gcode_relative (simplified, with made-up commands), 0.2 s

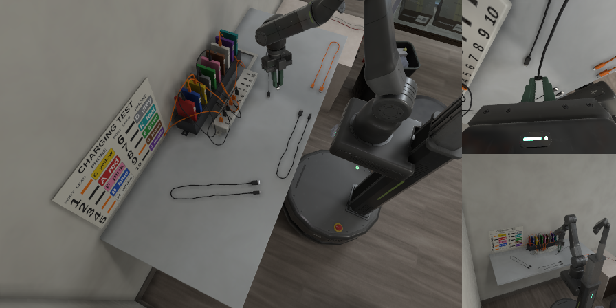R 466 -16 73, -28 24 -93, -64 -77 0, 15. Base. Camera 289 785 991, 20 -41 -89, -90 -44 0

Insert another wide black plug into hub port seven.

G91 G1 X4.0 Y9.1 Z7.2 A-7.3 B-9.2 C12.8 S0.0
